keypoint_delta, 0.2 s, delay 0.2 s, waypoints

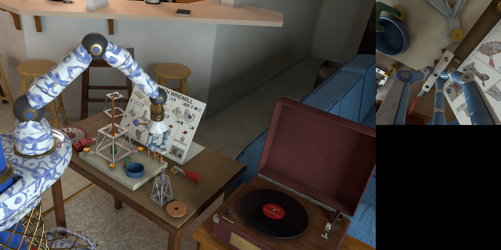R -69 908 1328, -1 100 1, 57 0 82, 12, tips 0 -19 147, 7 8 144, -8 8 144. Base. Camera 1009, 4 51 86, 100 -8 0

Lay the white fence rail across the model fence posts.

R503503505501499501488501481t500509496i497495498m503495498 B500500500
